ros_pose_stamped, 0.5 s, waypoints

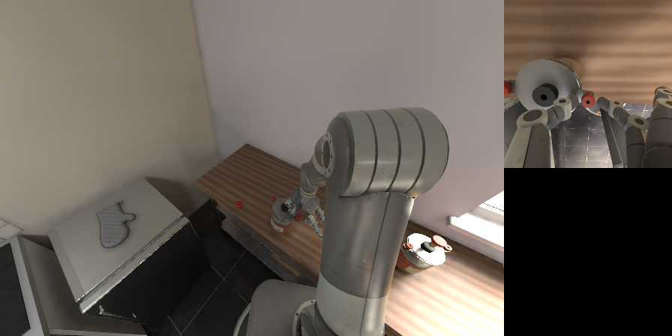R 463 27 179, 0 -1 -100, -47 -88 1, 33, tips 0 -29 176, 30 117 164, 0 27 178, -30 117 164. Base. Camera 21 171 883, 71 13 -69, 18 -98 0
pose: {position: {x: 0.4631, y: 0.0273, z: 0.1785}, orientation: {x: 0.971, y: -0.241, z: -0.001, w: 0.003}}
gripper: {position: 0.0326}
thumb: {thumb_x: 0.0000, thumb_y: -0.0292, thumb_z: 0.1761}
index: {index_x: 0.0303, index_y: 0.1166, index_z: 0.1640}
middle: {middle_x: 0.0000, middle_y: 0.0267, middle_z: 0.1780}
ring: {ring_x: -0.0303, ring_y: 0.1167, ring_z: 0.1639}
base: {forward: 0.0000, left: 0.0000, turn_left: 0.000}

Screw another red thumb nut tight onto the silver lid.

pose: {position: {x: 0.4637, y: 0.0270, z: 0.1793}, orientation: {x: 0.957, y: 0.290, z: -0.001, w: -0.002}}
gripper: {position: 0.0335}
thumb: {thumb_x: 0.0000, thumb_y: -0.0295, thumb_z: 0.1760}
index: {index_x: 0.0303, index_y: 0.1246, index_z: 0.1570}
middle: {middle_x: 0.0000, middle_y: 0.0266, middle_z: 0.1780}
ring: {ring_x: -0.0303, ring_y: 0.1253, ring_z: 0.1560}
